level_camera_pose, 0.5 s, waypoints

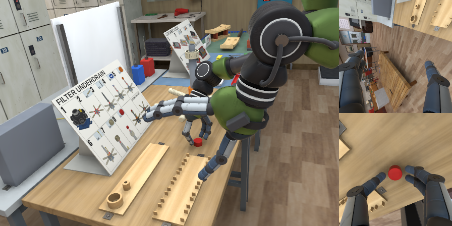R 49 563 888, 0 100 0, 77 0 63, 41, tips 0 -30 146, 12 28 146, -12 29 147. L -8 274 418, -81 56 17, 55 83 -12, 126, tips 0 75 145, 12 -74 147, -12 -74 147. Base. Camera 590, -4 45 89, 100 10 0
R512641472500600500577500563041t500500500i500500500m500500500 L498569354419556517555583488126t500500500i500500500m500500500 B500500500

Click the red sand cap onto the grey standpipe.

R512643472500600500577500563037t500504500i500496500m500496500
